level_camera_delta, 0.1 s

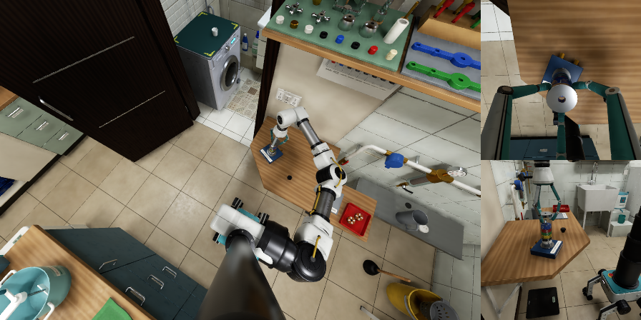R 230 1005 508, 0 100 0, 48 0 -88, 51, tips 0 -31 198, 28 18 199, -26 17 199. Base. Camera 1962, 0 93 36, 100 0 0

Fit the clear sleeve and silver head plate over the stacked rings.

R500531501500500500485t500523494i463480486m535482486
